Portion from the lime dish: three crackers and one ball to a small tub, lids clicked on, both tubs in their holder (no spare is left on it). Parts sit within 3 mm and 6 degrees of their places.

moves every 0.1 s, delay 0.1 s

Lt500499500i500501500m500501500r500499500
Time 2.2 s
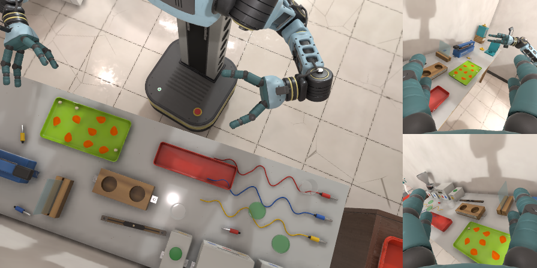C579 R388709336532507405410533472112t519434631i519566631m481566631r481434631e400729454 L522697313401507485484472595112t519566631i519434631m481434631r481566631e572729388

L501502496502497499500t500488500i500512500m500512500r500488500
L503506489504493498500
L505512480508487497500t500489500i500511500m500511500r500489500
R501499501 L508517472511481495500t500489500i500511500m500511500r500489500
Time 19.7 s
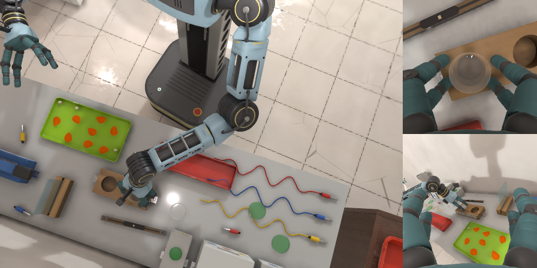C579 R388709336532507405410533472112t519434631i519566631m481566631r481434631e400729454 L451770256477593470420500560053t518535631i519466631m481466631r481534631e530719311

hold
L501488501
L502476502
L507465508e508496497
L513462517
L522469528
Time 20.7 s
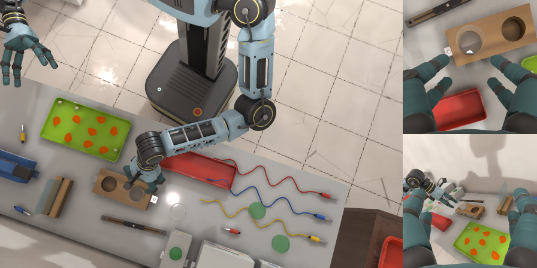C579 R388709336532507405410533472112t519434631i519566631m481566631r481434631e400729454 L460754268477592470420500560053t518535631i519466631m481466631r481535631e543719311

L523500530e525503510
L514500518
L507501509
hold
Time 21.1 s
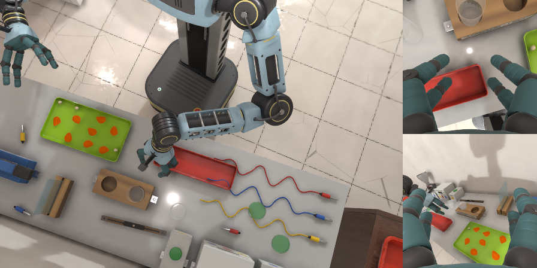C579 R388709336532507405410533472112t519434631i519566631m481566631r481434631e400729454 L469754279477592470420500560053t518535631i519466631m481466631r481535631e554719315

hold
hold
hold
B502506503
B506517508
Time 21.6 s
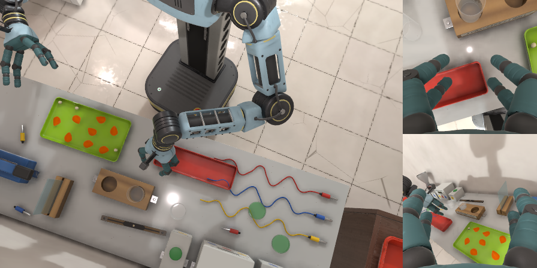C579 R388709335532507405410533472112t519434631i519566631m481566631r481434631e401729453 L469755279477593470420500560053t518535631i519466631m481466631r481535631e555720315

B509529514
B512539519
B515548523
B518555526
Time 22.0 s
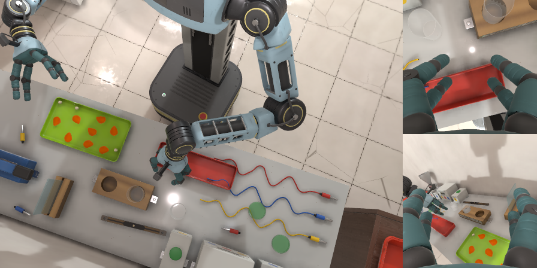C579 R398709323536507407411534469112t519434631i519566631m481566631r481434631e406729441 L482755270479593469418500557053t518535631i519466631m481466631r481535631e566720309

B519560528
B519561529
B518560529
B517557527
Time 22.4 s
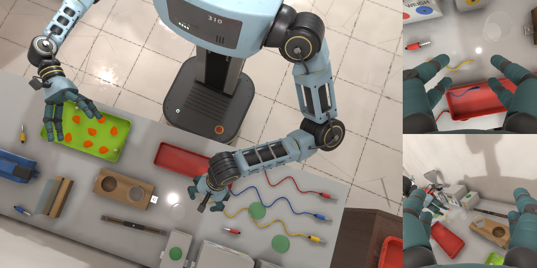C579 R424709295543507410414533461112t519434631i519566631m481566631r481434631e422729414 L511755249481593468414500550053t518535631i519466631m481466631r481535631e591720295

B516552525
B514545521
B511535517
B508524511
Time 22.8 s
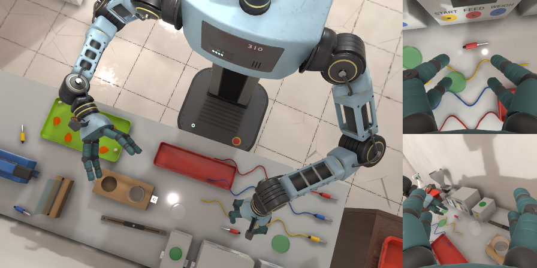C579 R450709272550507414417533455112t519434631i519566631m481566631r481434631e438729391 L540755233483593467410499544053t518535631i519466631m481466631r481535631e616720285

B504512506
hold
hold
hold
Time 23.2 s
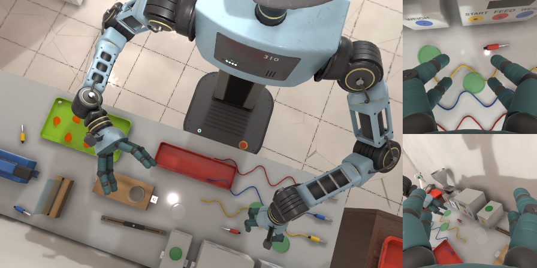C579 R457709266552507415418533453112t519434631i519566631m481566631r481434631e443729385 L548755229484593466409500542053t518535631i519466631m481466631r481535631e623720282

hold
hold
hold
hold
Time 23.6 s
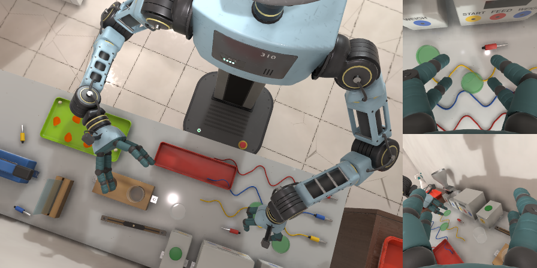C579 R457709266552507415418533453112t519434631i519566631m481566631r481434631e442729385 L548755229484593466409500542053t518535631i519466631m481466631r481535631e623720283

hold
R503505499504500503500t500507500i500493500m500493500r500507500
R506511496508500506500t500512500i500488500m500488500r500512500
R511518492513500510500t500512500
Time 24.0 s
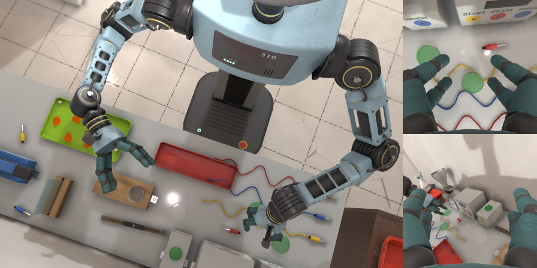C579 R457710266552510415418533454110t519438631i519563631m481563631r481437631e440727384 L548755229484593466409500542053t518535631i519466631m481466631r481535631e623720282

R514523490515500512500t500511499i500489499m500489499r500511499
R516528488517500514500t500511500i500489500m500489500r500511500
R518532486518501515500t500510500i500489500m500489500r500511500
R520535484518501515500t500509501i500486501m500486501r500514501e485492467
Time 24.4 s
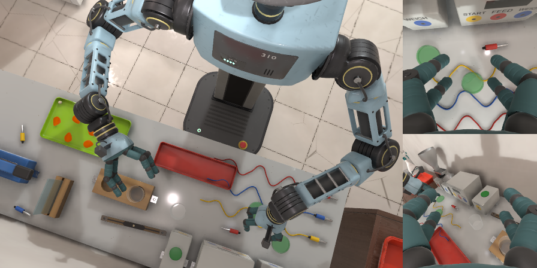C579 R461718262549529418414530459085t519451631i519551631m481551631r481449631e433721381 L548755229484593466409500542053t518535631i519466631m481466631r481535631e623720282

R522538482518501515500t500503500i500497500m500497500r500503500e495502460
R524541480518501514500t500511499i500484499m500484499r500516499e505511454
R526543478518500514500t500499499i500502499m500502499r500498499
R527543478518500515500
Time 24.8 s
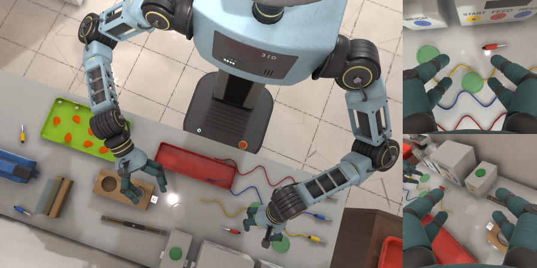C579 R469732256541555427409522465066t519459631i519541632m481541632r481459632e430721369 L548755229484593466409500542053t518535631i519466631m481466631r481535631e623720282

R527541479518500515500
R525538481518501515500i500504500m500504500r500496500
R523535482518501514500
R520531484518501514500
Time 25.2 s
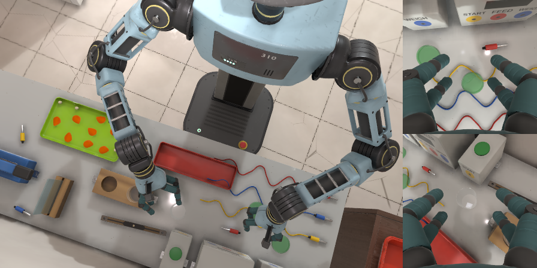C579 R478750247528578444405512470070t519457631i519543631m481543631r481457631e438725346 L548755229484593466409500542053t518535631i519466631m481466631r481535631e623720282

R518527486518500514500
R514521490515500513500
R511514493512500510500
R506508497507500506500
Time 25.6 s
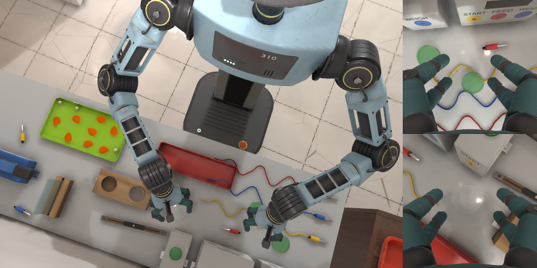C579 R484759242514591461404502471070t519457631i519543631m481543631r481457631e446724331 L548755229484593466409500542053t518535631i519466631m481466631r481535631e623720282

hold
hold
hold
R500499501
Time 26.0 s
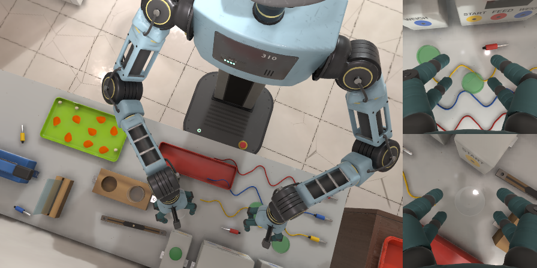C579 R485761242510593465404500472070t519457631i519543631m481543631r481457631e447723329 L548755229484593466409500542053t518535631i519466631m481466631r481535631e623720283

hold
hold
hold
R500499502
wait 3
R500510500t500506500i500495500m500495500r500505500
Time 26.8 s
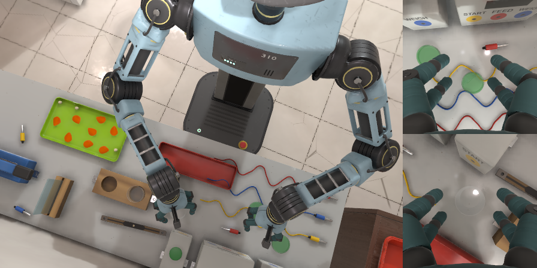C579 R485761242510593465404500472070t519457631i519543631m481543631r481457631e447723330 L548755229484593466409500542053t518535631i519466631m481466631r481535631e623720283

R500521499e507506502
R501528500i500495500m500495500r500505500
R500527500i500497500m500497500r500503500
R500520501t500506500i500491500m500491500r500509500
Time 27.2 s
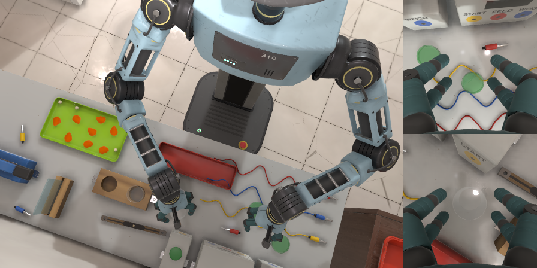C579 R485767241510593465404500472061t519462631i519539631m481539631r481461631e449725330 L548755229484593466409500542053t518535631i519466631m481466631r481535631e623720283

R500511501t500511500i500490500m500490500r500510500
Rt500512500i500488500m500488500r500512500
Rt500512500i500488500m500488500r500512500
Rt500502500i500496499m500496499r500504499
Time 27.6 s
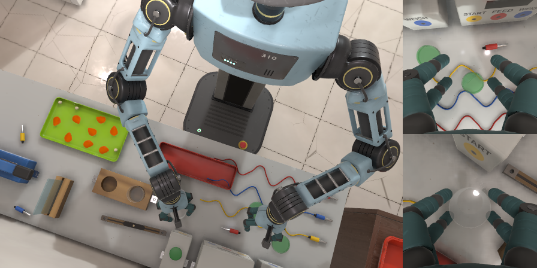C579 R485772241510593465404500471043t519472631i519530631m481530631r481470631e450726331 L548755229484593466409500542053t518535631i519466631m481466631r481535631e623720283

Rt500503499i500493498m500492498r500506498
Rt500507498i500488497m500487497r500510497
Rt500506498i500490497m500489497r500509497
Rt500505499i500494499m500492499r500507499
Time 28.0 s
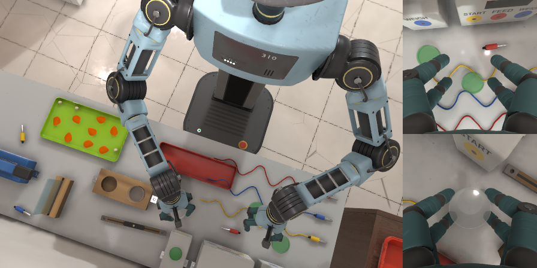C579 R485772241510593465404500472038t519473631i519527631m481528631r481473631e450726331 L548755229484593466409500542053t518535631i519466631m481466631r481535631e623720283

Rm500493498
R500497501
R500494501
R500489501
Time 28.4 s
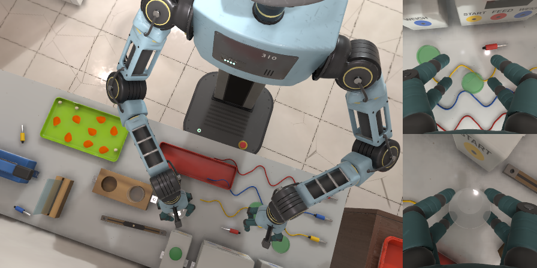C579 R485772241510593465404500471037t519474631i519527631m481528631r481473631e450726331 L548755229484593466409500542053t518535631i519466631m481466631r481535631e623720283

R500485501
R500482501
R500483501
R500488501
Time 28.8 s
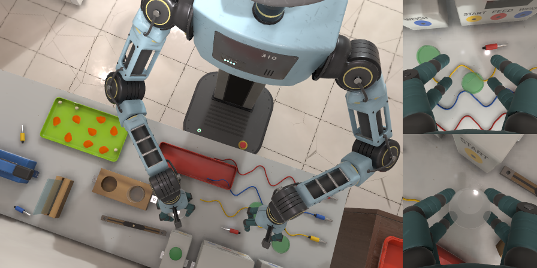C579 R485768241510593465404500472037t519474631i519527631m481528631r481474631e449725331 L548755229484593466409500542053t518535631i519466631m481466631r481535631e623720283

hold
hold
hold
R493487504500504500500
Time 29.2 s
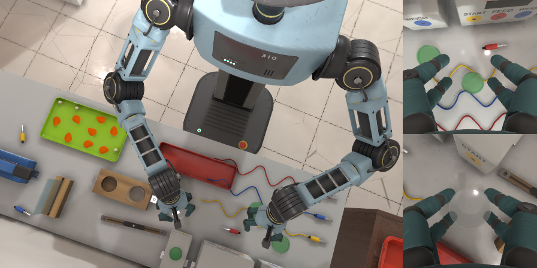C579 R485765242510593465404500472037t519474631i519527631m481528631r481474631e448724330 L548755229484593466409500542053t518535631i519466631m481466631r481535631e623720283

R484474507501507500500e492496502
R470463512501511500500e485494507
R459461517501513500500t500505499i500492498m500491498r500508498e480492511
R448466521501514500500t500506499i500491498m500489498r500509498e475491518
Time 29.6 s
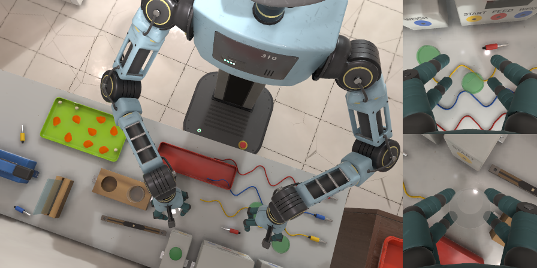C579 R480758243508593465402500478037t519474631i519527631m481528631r481474631e446723331 L548755229484593466409500542053t518535631i519466631m481466631r481535631e623720283

R442475523501513500500t500507498i500490497m500488497r500511497
R438485525501513500500
R436493525501512501500
R436501525501512501500e478491533
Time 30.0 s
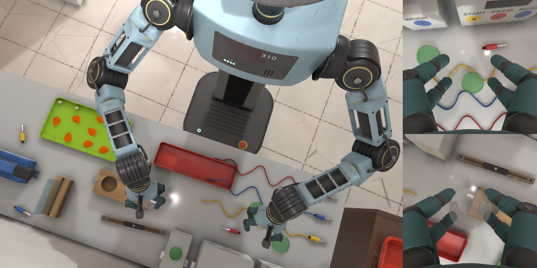C579 R458748252502593465400501496036t519474630i519526630m481527631r481474631e433719342 L548755229484593466409500542053t518535631i519466631m481466631r481535631e623720283

R437508525501512501500e482493533
R441519524501513500500t499505499i500491498m500490498r500509498e487496532
R447529522501514500500t499504499i500493499m500491498r500508498
R461534516501513500500i500494499m500492498r500506498
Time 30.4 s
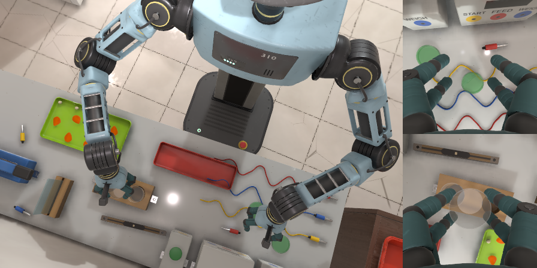C579 R439750259497594465400501509036t519474630i519526630m481527631r481474631e429717352 L548755229484593466409500542053t518535631i519466631m481466631r481535631e623720283

R475533511501511501500i500493499m500491498r500508498
R488522506501507501500t500506499i500491498m500489498r500509498
Rt500507499i500490498m500488497r500511498
Rt500505499i500492498m500490498r500509498
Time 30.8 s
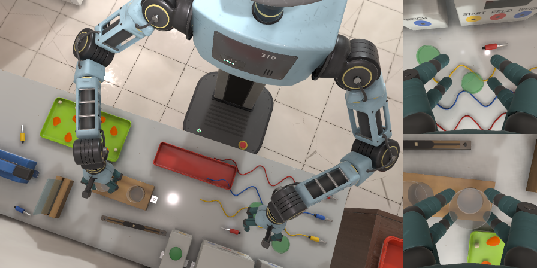C579 R427762263493594467403501523037t519474630i519526631m481527631r481474631e428718358 L548755229484593466409500542053t518535631i519466631m481466631r481535631e623720283

Rt500504499i500494499m500492498r500506499
hold
R500500501
R500502501
R501504501499500501500
